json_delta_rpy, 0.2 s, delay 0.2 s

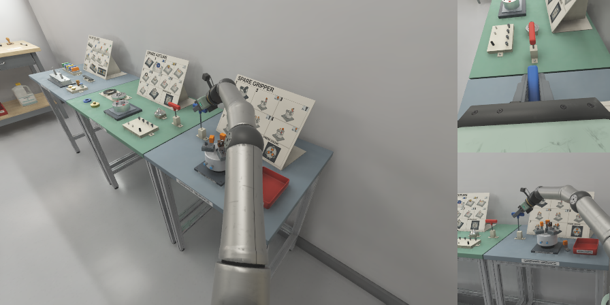R 693 -521 157, 79 1 -61, 2 -100 0, 17. Camera -11 84 607, 51 -60 -61, -76 -65 0

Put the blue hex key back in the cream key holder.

{"arm": {"position": {"x": -0.7, "y": -0.7, "z": -4.5}, "grip": 0.08}}
